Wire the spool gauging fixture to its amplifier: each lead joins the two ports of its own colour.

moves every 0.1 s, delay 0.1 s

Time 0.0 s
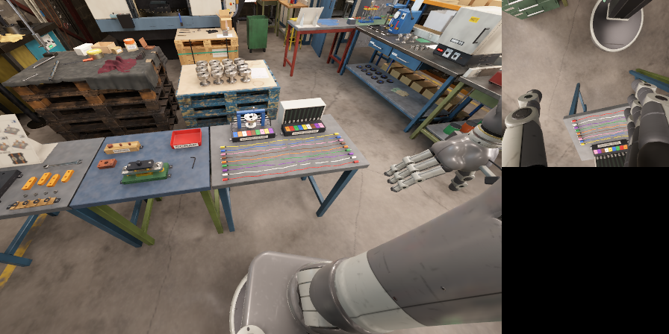C551 R637617325500600500401500514152t500408676i530590678m500590678r470590678e564530260

hold
B503500496
B512500486
B524499471
R501501502 B536499457
B546498447
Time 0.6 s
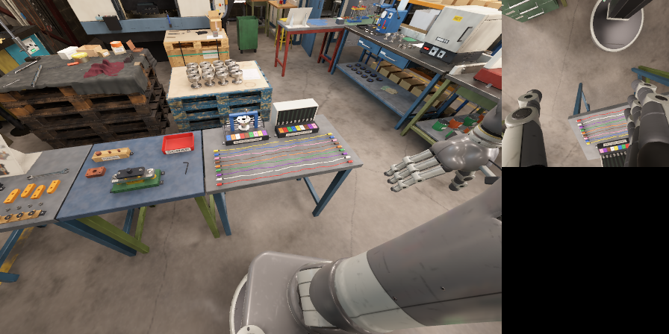C551 R637617325500600500401500514152t500408676i530590678m500590678r470590678e564530260

B553497438
R502500500 B558496432
B562496429
B562496429
B559496431
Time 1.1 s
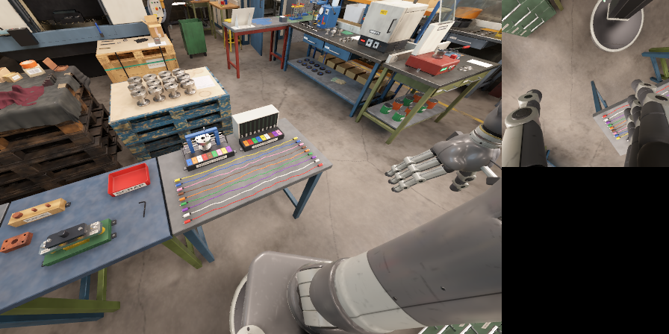C551 R637617324500600500401500514152t500408676i530590678m500590678r470590678e564530259

R500500499 B555497436
B549497445
B540498454
B529499467
R499499498 B517499481
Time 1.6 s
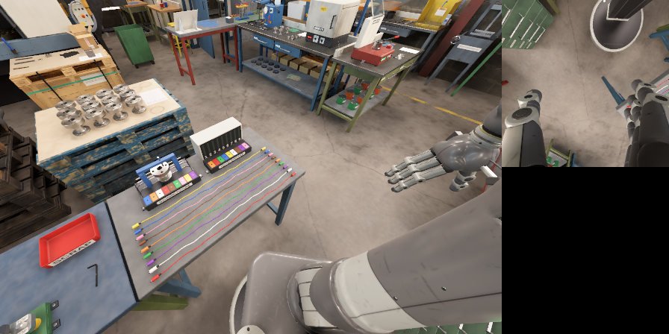C551 R637618324500600500401500514152t500408676i530590678m500590678r470590678e564530259

B506499494
R498499499 B502499506
B504500518
B509500530
R500501503 B512500541
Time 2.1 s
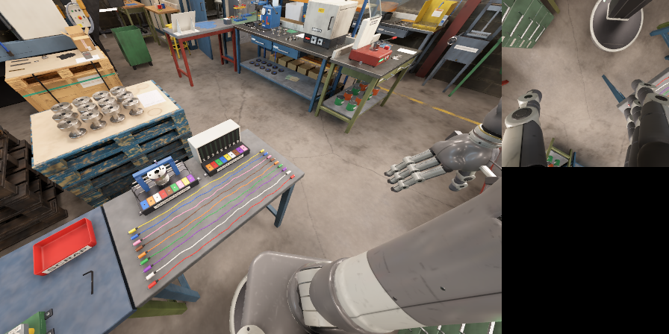C551 R637617325500600500401500514152t500408676i530590678m500590678r470590678e564530260

R499500502 B515500550
B517500559
R499500501 B520501567
B521501574
B522501577
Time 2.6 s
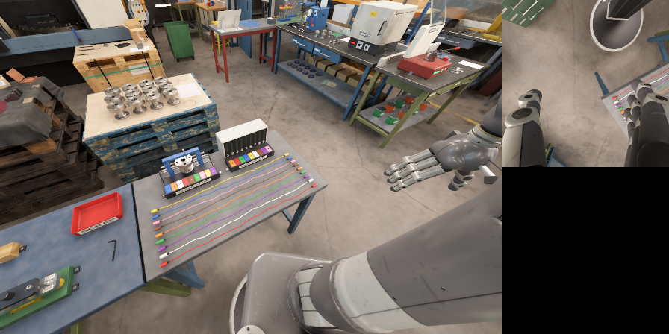C551 R636618325500600500401500514152t500408676i530590678m500590678r470590678e564530260

B523501579
B524501581
B523502581
B522502578
B520501570
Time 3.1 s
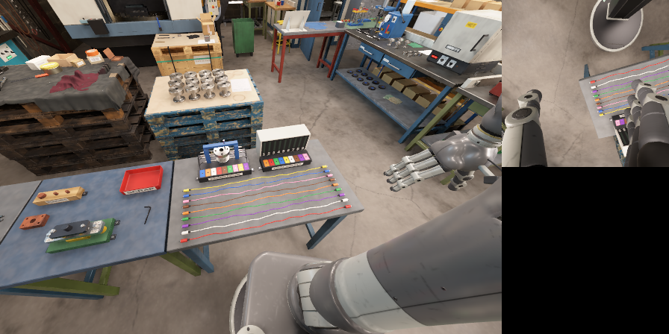C551 R636618325500600500401500514152t500408676i530590678m500590678r470590678e564530260

B518501563
B516501556
B514501547
B511501536
B508500524
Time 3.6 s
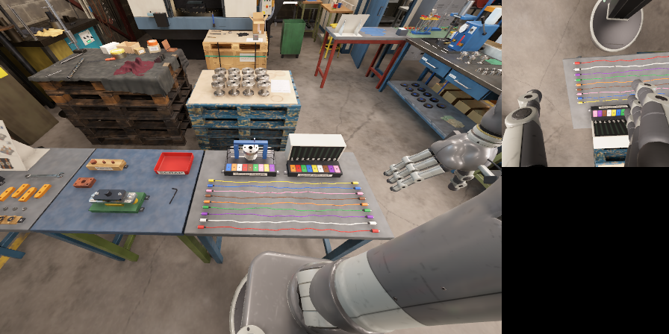C551 R636617325500600500401500514152t500408676i530590678m500590678r470590678e564530259

R501500498 B504500512
hold
R501499498
hold
hold
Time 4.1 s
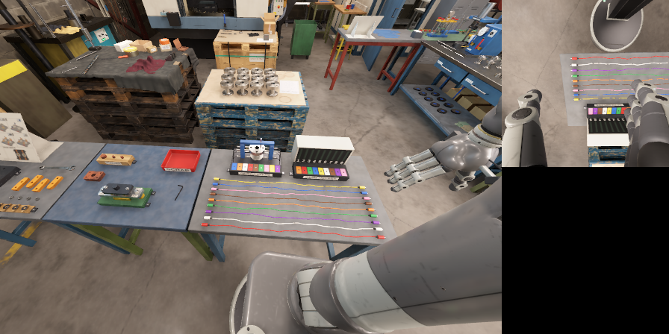C551 R637617325500600500401500514152t500408676i530590678m500590678r470590678e564530260

hold
R500501500 B500500500
R500506500e500506500
R500512500e500513500
R500517500e500518500
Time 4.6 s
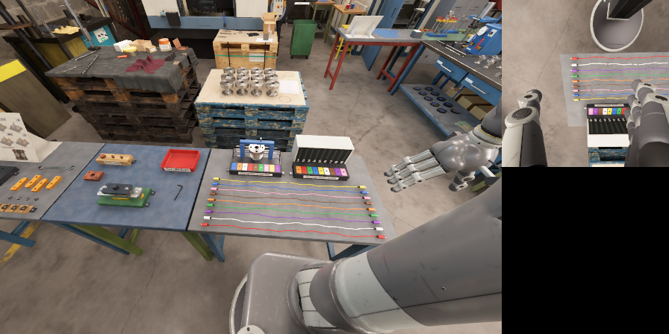C551 R637618325500600500401500514152t500408676i530590678m500590678r470590678e564529260

R500522500e500520500
R500527500e501521500
R500524500e501521500
R500520500e500520500
R499519500e499520500
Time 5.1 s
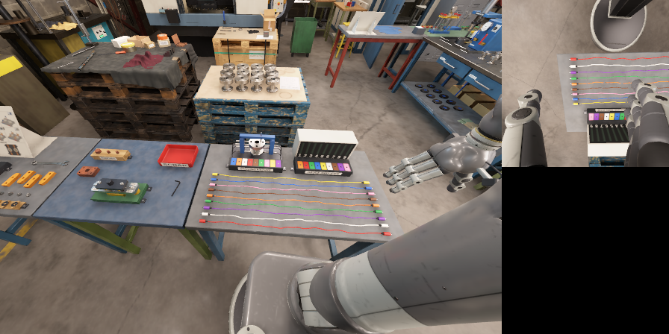C551 R637619324500600500401500514152t500408676i530590678m500590678r470590678e565530260

R499520500e499520500
R500519500e499520500
R500519500e500520500
R500519500e500520500
R500521500e500520500
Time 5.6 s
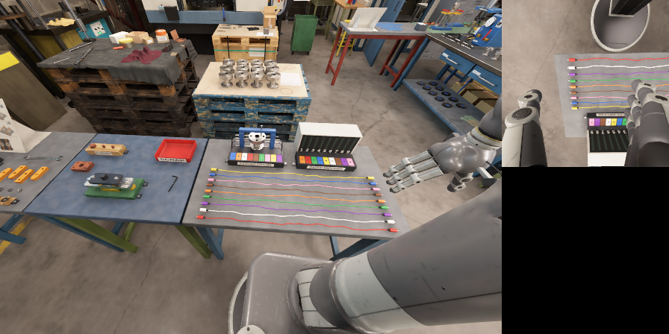C551 R637619325500600500401500514152t500408676i530590678m500590678r470590678e564529260

R500520500e500520500
R500519500e500520500
R500519500e500520500
R500520500e500520500
R500517500e499520500
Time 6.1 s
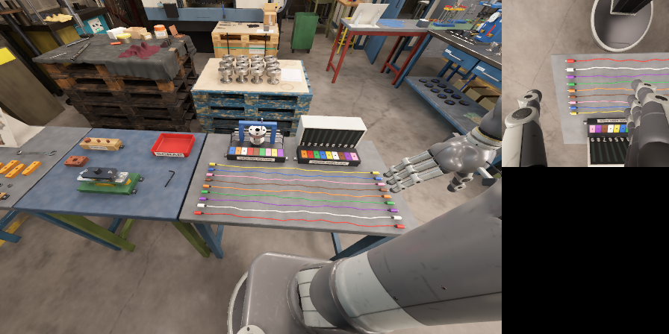C551 R637619325500600500401500514152t500408676i530590678m500590678r470590678e565530260

R500512500e498518500
R500506500e499510499
R500501500
hold
hold
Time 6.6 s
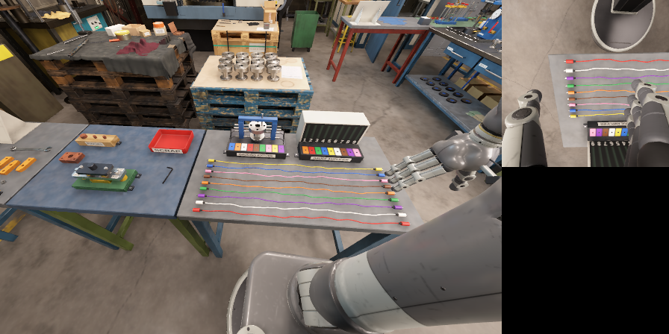C551 R637617325500600500401500514152t500408676i530590678m500590678r470590678e564530260

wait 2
Ri500504499r500504499
Ri500514494r500514494
Ri500522488r500522488
Ri500520488r500520488
Ri500516489r500516489
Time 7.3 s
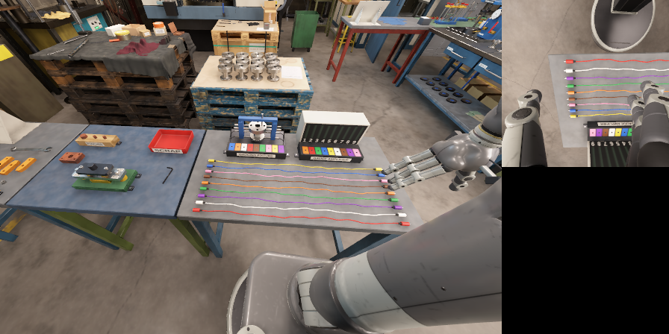C551 R637617325500600500401500514152t500408676i530607670m500590678r470607670e564530260

Ri500514489r500514489
hold
hold
R500500500500503500500t500502500m500499500
R500500501500506500500t500510500m500490500
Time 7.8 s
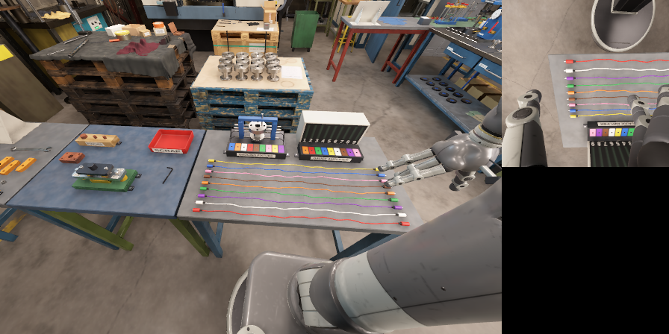C551 R637617325500600500401500514152t500407676i530624658m500590678r470624658e564530260

R500500502500511500500t500512500i500501499m500488500r500501499
R500501503500517500500t500511499m500489499
R500500504500523500500t500509499m500490499
R500500506500527500500t500507500m500489500
R499500506500530500500t500506500m500488500
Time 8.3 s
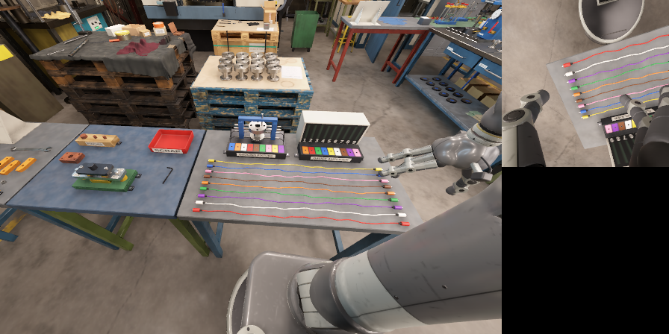C551 R637617327500600500413500550124t500424676i530625657m500571678r470625657e565530261

R499500507500531500500t500507500m500488500
R500500509500531500500t500507500m500488500
R500500510500531500500t500508500m500488500
R500500510500531500500t500508499m500488500
R500500511500532500500t500509500m500488497
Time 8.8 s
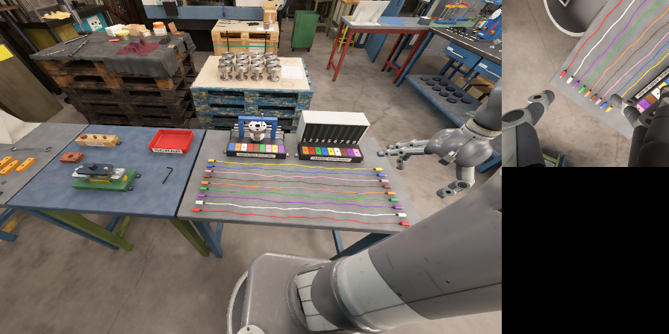C551 R636617331500600500451500587099t500432676i530625657m500555678r470625657e567531263

R500500513500532500500t500509500m500488491
R500500515500531499500t500510500m500487485
R499500515500531499500t500510500m500488486
R499500516501531499500t500510500m500489491
R500501517501531498500t500510495m500490496e507503506
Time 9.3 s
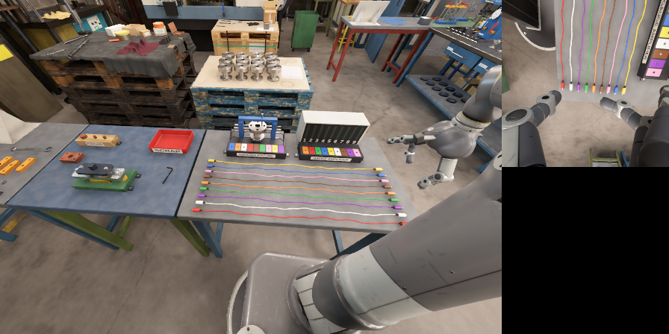C551 R636617339500600499510500599065t500445676i530625657m500534662r470625657e570532266

R500501517500531497500t500512490m500490499e507504506
R499502517500532496500t500512486m500489500
R498503518501532495500t500513486m500495500
R499504518501531494500t500510491m500496500
R499505518501531494500t500507496m500498500
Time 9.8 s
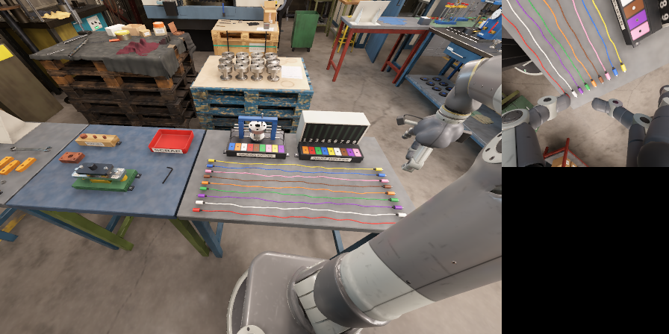C551 R636619349508600498570496571031t500466659i530625657m500521660r470625657e573534272

R499507518502531493500t500505499
R499509518503531491500t500505500
R499510517503531490500t500508500
R498510518504531490500t500506500
R498511518505531490500t500505500
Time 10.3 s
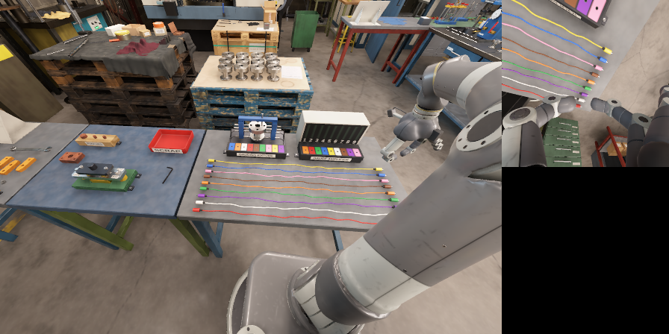C551 R636623359521598494596480519021t500475658i530625657m500519660r470625657e572536280

R499513518506530490500t500501500
R499514518507530489500t500503498i500498502m500493497r500498502
R499514518507530489500t500503500i500501500m500499500r500501500e501506516
R498515517508529489500t500504498i500498502m500494497r500498502
R499515517510529488500t500501500i500500499m500503501r500500499
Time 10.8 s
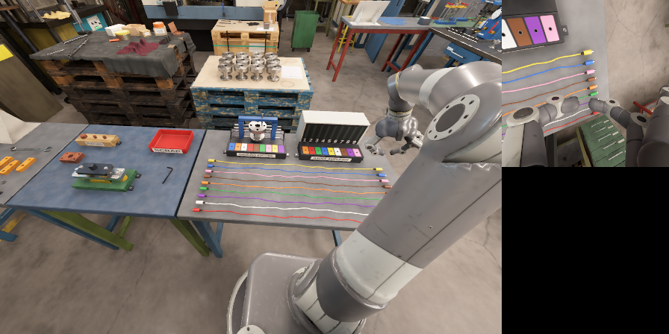C551 R636631369535593489585463461013t500479657i530625657m500515659r470625657e573539289

R498515516511529488500
R498514514511528488500t500500501i500504496r500504496
R500514513512527488500i500505496r500503497
R499514513513527488500r500503497
R498513511514527487500r500503497
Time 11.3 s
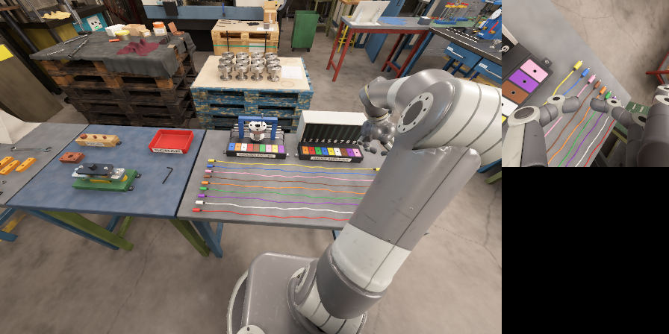C551 R636639376549586486542463417015t500479658i530624658m500518660r470620661e570543300

R499511510514526487500i500501499r500503497e496508516
R499509509513523489500r500503497
R500509508512519490500
R499508507510514491500r500503497
R499507506507510493500r500503497
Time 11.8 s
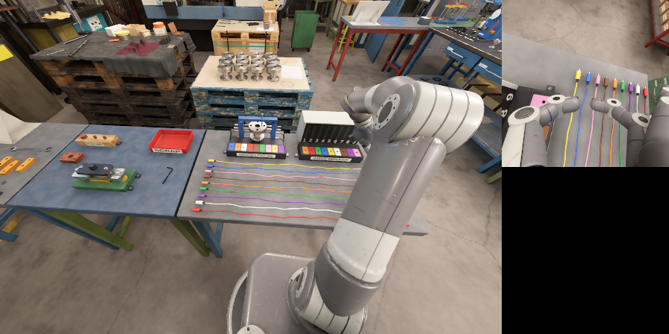C551 R635644381560578483499480402015t500479658i530625657m500518660r470617664e567548308

R500505504503506496500
R500504503500502497500r500505496
R499503502r500506495
Rr500505496
R500500501r500505496
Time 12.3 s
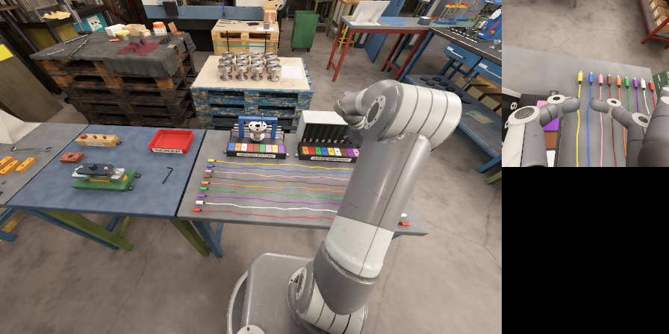C551 R635646383563576482493482402015t500479658i530625657m500518660r470619662e566550311

Rr500505496
R500500500r500505496
hold
R501500500
R503503500r500502498
R507507499
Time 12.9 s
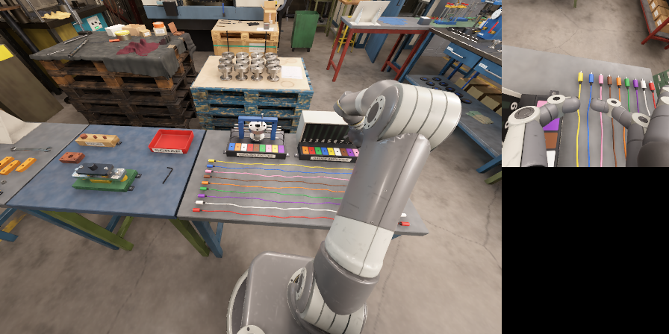C551 R635646383563576482493482402015t500479658i530625657m500518660r470623659e566550311

R510510498
R511512498
R513513499500500501500
R514513499
R514514499501500501500
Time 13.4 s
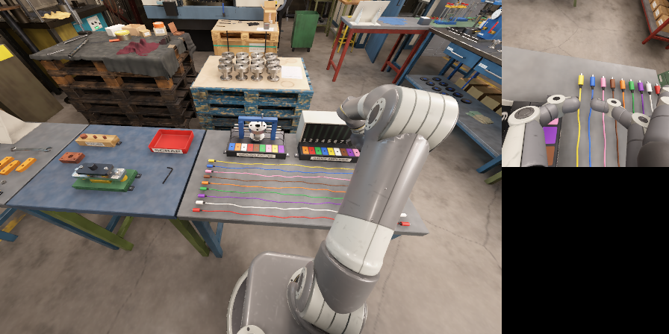C551 R642653382562576481493482402015t500479658i530625657m500518660r470623659e570553313

R513514499
R514514498500499501500
R514514498500499501500
R514515498
R514514499501500501500
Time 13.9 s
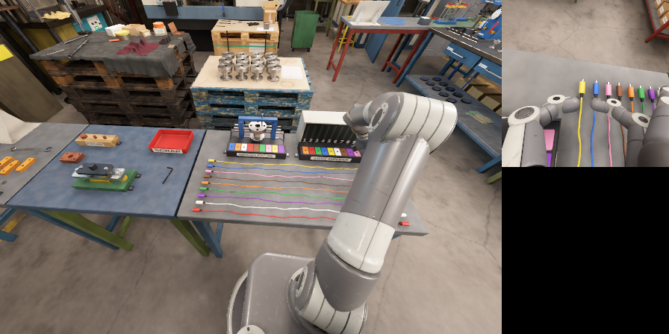C551 R649661382561577482494482402015t500479658i530625657m500518660r470623659e575557316

R513514499e513509502
R512514499500500501500
R510514499
R506514501
R503512501
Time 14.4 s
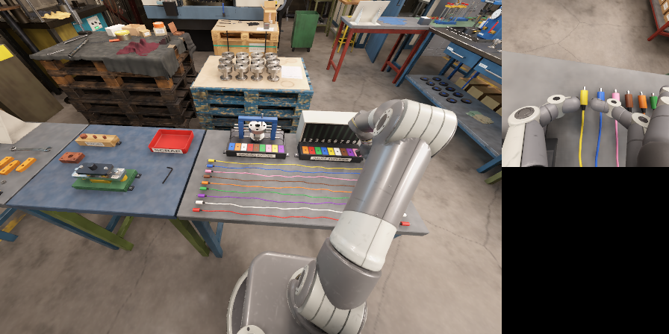C551 R656668381560578482494482402015t500479658i530625657m500518660r470623659e580562318

R501510501
R500506501
R500505500
hold
Rt500498502
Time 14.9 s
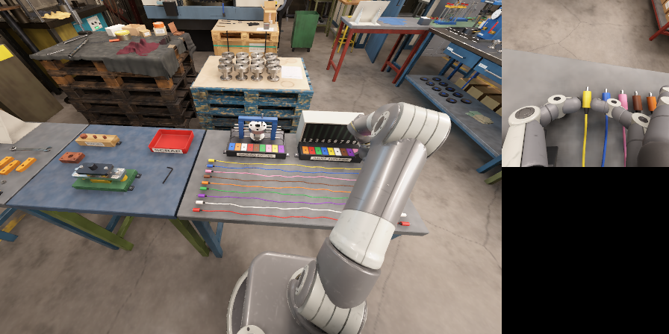C551 R656672382560578483494483402014t500481656i530625657m500518660r470623659e581563319

hold
Rt500497503
Rt500502502r500502498
Rt500503501
Rt500503501
Rt500503501
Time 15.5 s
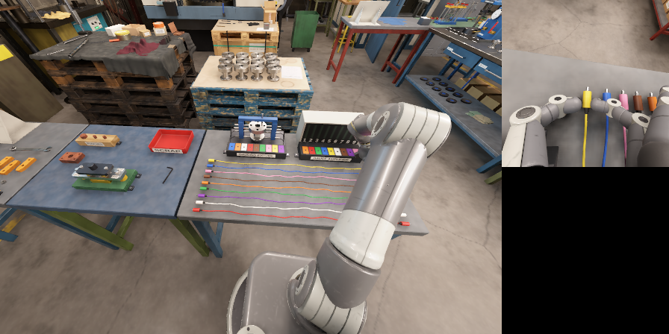C551 R656672382560578483494484402012t500483657i530625657m500518660r470622659e581563319

hold
Rt500502501
Rt500502501
Rt500502501
Rt500498501
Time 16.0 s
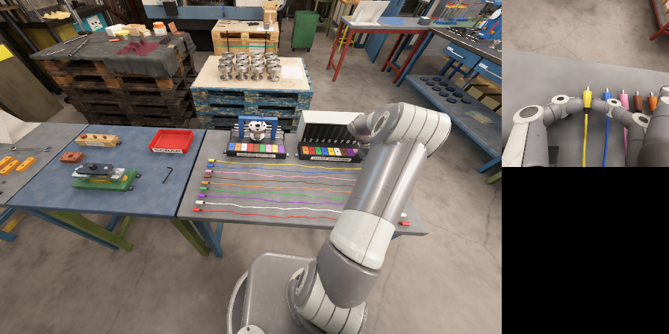C551 R656672382560578483494483402009t500486657i530625657m500518660r470622659e581563319

Rt500505497i500497502m500486493r500500499
Rt500513491i500494505m500473483r500497502
Rt500520486i500493506m500466475r500494505
Ri500492506r500494505
R500502499t500521485i500492506m500465474r500495504
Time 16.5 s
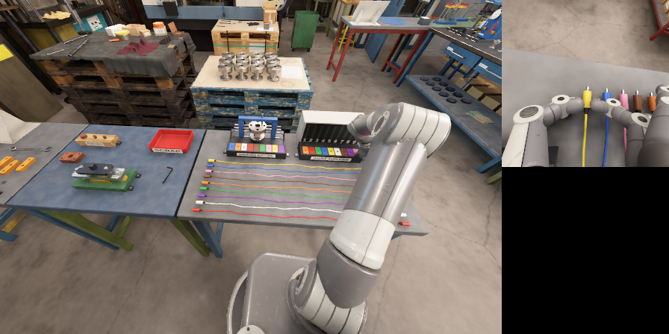C551 R656672382560578483494483402008t500486657i530619662m500517660r470615666e581563319

R499500499i500492506r500495503
R498496499t500522485i500492505
R497490500i500492505r500497502
R495484500i500492505m500464473
R494480500t500521485i500492505m500465474r500502498
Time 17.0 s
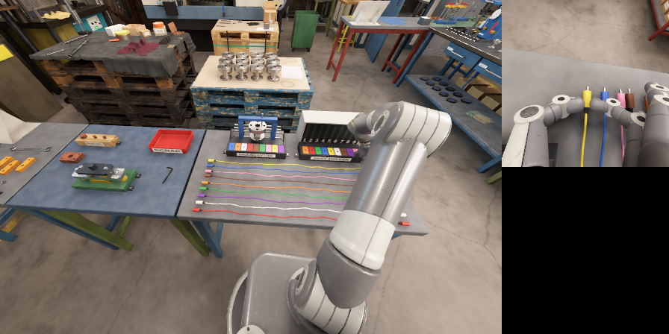C551 R655669382560578482494482402007t500487657i530606671m500517660r470605672e579561318

R493481501t500518488i500491504m500469479r500501499
R492483501t500515490i500491504m500474483r500498501
R494488500t500512492i500492504m500479487r500501500
R496492500t500511493i500493503m500481489r500504497
Ri500497501r500506496
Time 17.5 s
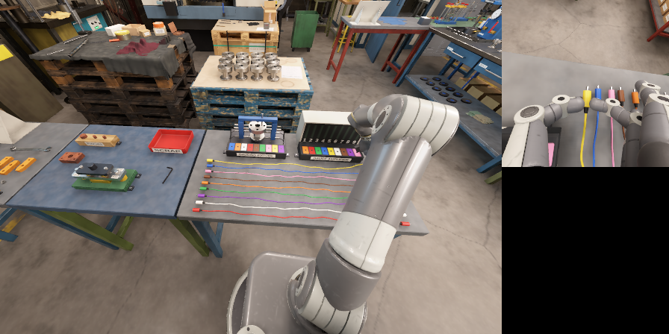C551 R652660382560578483494483402007t500486658i530594677m500517661r470601675e576557315

Ri500500499r500503498
Ri500503499r500498501
hold
R500499500500500501500
R498497501501500503500
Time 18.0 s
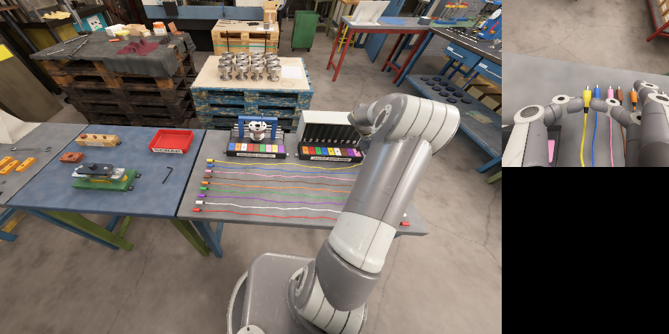C551 R651660382559579482494483402007t500486658i530594677m500517661r470602673e576557315

R495494501503502505500i500501499r500498501
R492490502504503508500
R488487504505504512500
R485482505507506516500t500512493m500480488r500498500
R482480506509507519500t500514491m500476485e516494483
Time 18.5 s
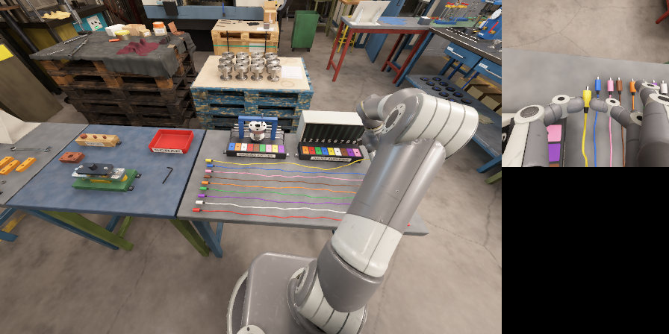C551 R646655383546588485491488401007t500486658i530595676m500517661r470600674e578555311

R480479507510507521500t500517489m500473482r500498501
R480481507510508522500t500519487m500470479r500496502
R480484507509508522500t500521485m500467475
R479488507509507522500t500523483m500464472
R479492507510507522500
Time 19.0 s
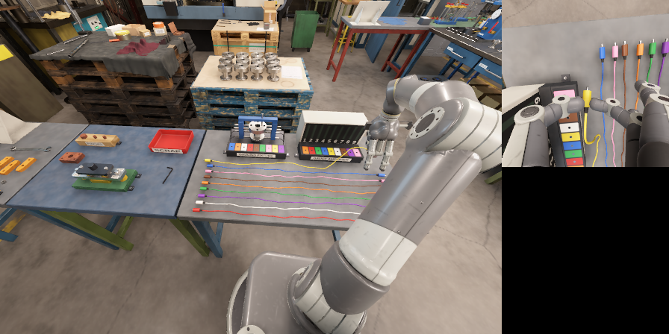C551 R633645388504600500477501403007t500487658i530595676m500517661r470595676e587553302

R479495507510508522500
R479496507510508522500
R478498507510508522500e521505484
R478499506510508522500
R478499506510507522500
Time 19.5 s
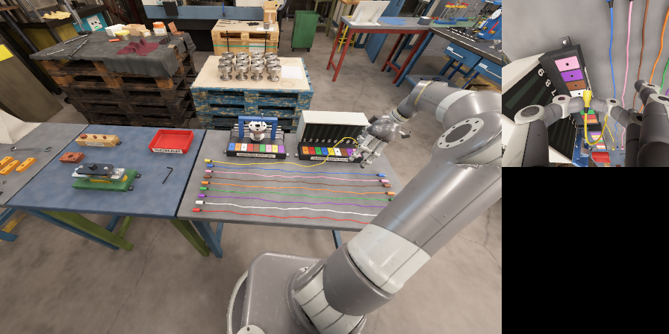C551 R621643392467592520461506408007t500487658i530595676m500517661r470595676e597555295

R478499507510507522500
R478500507510508522500
R479502507510508521500
R480505509509507519500
R482512511507505515500e519516494
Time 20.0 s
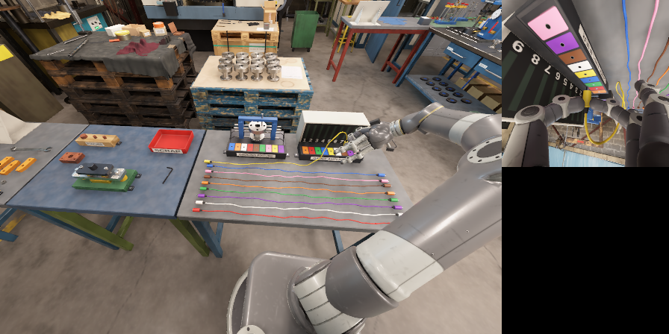C551 R608642397440568541447504415007t500487658i530595676m500517661r470595676e606559288

R486517512505503510500e517518499
R492515509502502506500
R496510506
R498505503t500521484i500499501m500465474r500499500
Rt500519487i500496502m500469478r500496502
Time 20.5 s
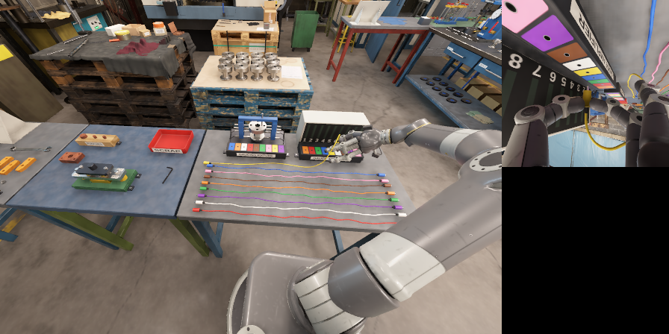C551 R604648402435560546444502417007t500487658i530595676m500517661r470595676e611564289

R500500499t500516489i500492503m500473482r500493503
Rt500513492i500494502m500478487
Rt500512493i500498500m500480489r500498500
R499502500i500503499r500502499
R499504501501500500500i500505498r500504498
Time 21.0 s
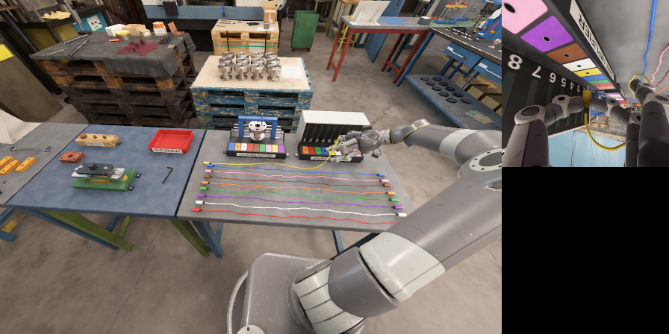C551 R604648402435560546444502417007t500487659i530589678m500517661r470589678e611565289

R498506502
R498507502i500503499m500480488r500503499
R497508502500500499500
R498508502
R498507501
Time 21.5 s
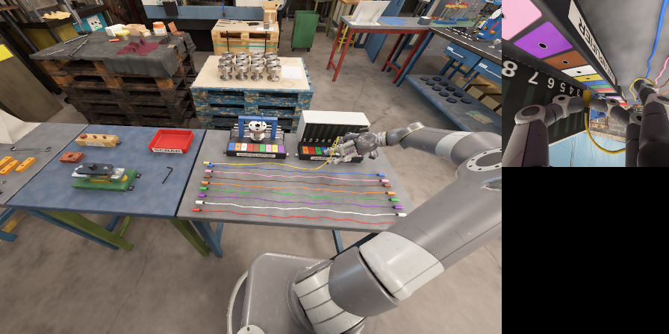C551 R603652403435560547444503417007t500487659i530594677m500517661r470593677e611566290

R499507501
R499506501
R499505501501500500500
R499504500
R500504499
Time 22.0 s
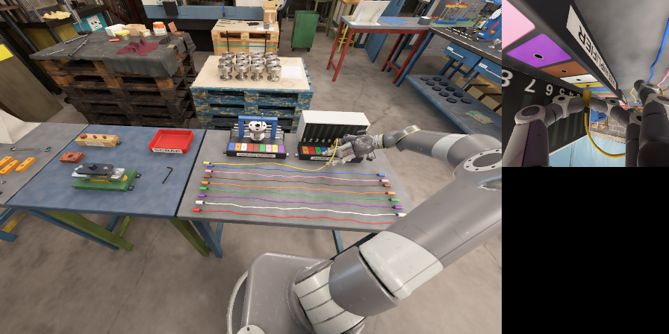C551 R602655403435560547444504417007t500487659i530594677m500517661r470593677e612568291

R500504499t500513491i500501500m500477486r500501499
R500505500t500516489m500474483
R500504500t500518488m500471480
R501504500t500520486m500467477
Rt500522483m500465473
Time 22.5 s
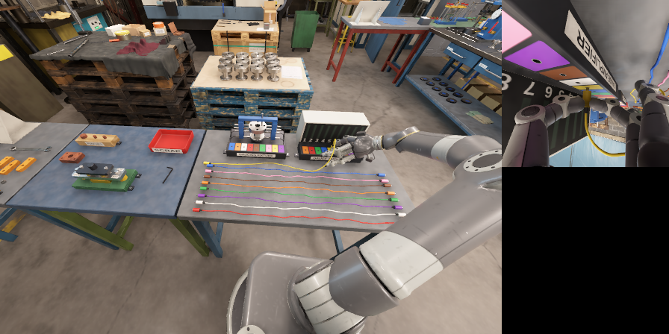C551 R602656403435560547444504417007t500487659i530595677m500517661r470594676e613568291

Rt500523482m500463471
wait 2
R500504500
R500505500
R500506500
hold
R500507500
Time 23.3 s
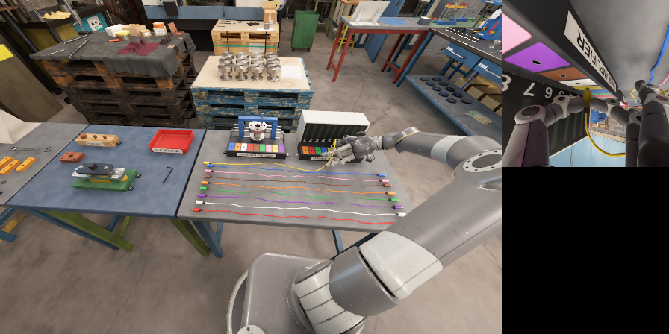C551 R602657403435560547444504417007t500487659i530595677m500517661r470594676e613568291

R500508500
R500509500
R500510500
hold
hold
hold
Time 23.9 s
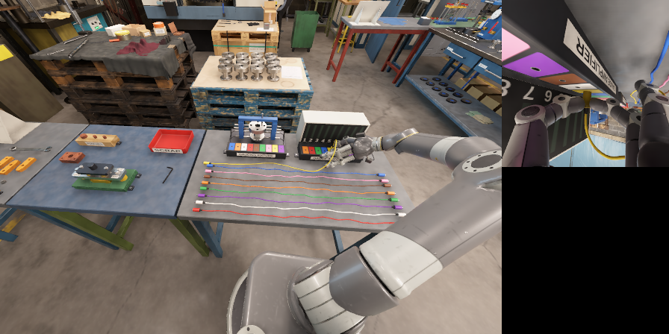C551 R603658403435560547444504418007t500487659i530595677m500517661r470594676e613569291

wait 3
R499504501t500515490m500475485
R499503500t500503498m500495498
Rt500499500m500501500
R500502500t500497500m500503500
R500500500t500496500m500504500
R501497499t500495500m500504500
R505492496t500494500i500511494m500501500r500511494
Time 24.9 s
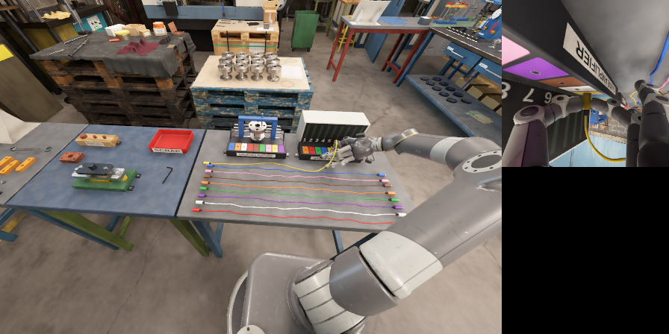C551 R603658403435560547444504417013t500484659i530595677m500520661r470594676e613569291

R509486494i500517491m500499500r500517491e501495492
R510480493t500498499i500521487r500522487e499493491
R509476492i500517487r500517489e496490492
R500470493499498499500i500511491m500499499r500512491e491485493
R491464493498497499500i500510492r500508494
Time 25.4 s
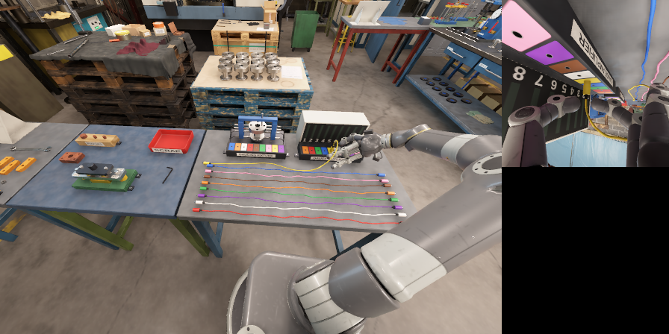C551 R607648399435560547444504417017t500479658i530616665m500519661r470618662e611563286

R483457492498496499500i500507494r500505496
R477451490497495499500i500504496
R468453490497494499500
R460459491497493499500r500501499e475478494
R451471494496493498500i500501499e476481496
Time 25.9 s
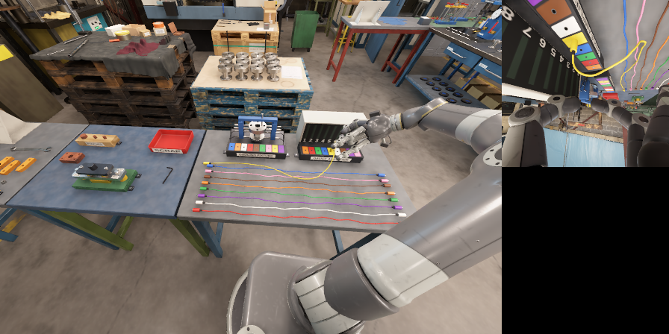C551 R594624394433564539451502413016t500480658i530624657m500519660r470624657e597549283

R446481496496493498500
R441492497497493499500
R441499498497494499500
R442502499497494499500
R441503499497494499500e483494505
